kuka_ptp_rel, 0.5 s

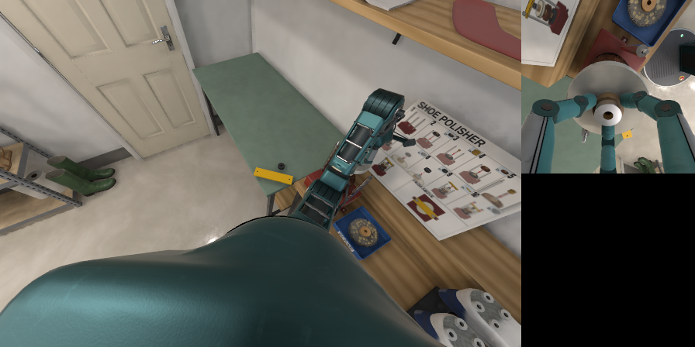R joints 21 45 100 -16 -107 -165, 548 -209 304, 1 0 -100, -70 71 0, 36, tips 0 -26 152, 23 13 152, -23 13 152. Torso joints 701. Camera 95 18 800, 49 14 -86, 27 -96 0

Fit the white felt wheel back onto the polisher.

PTP_REL {A1 -0.07, A2 -1.13, A3 -0.68, A4 -0.47, A5 1.45, A6 0.78}
GRIP(21.3)
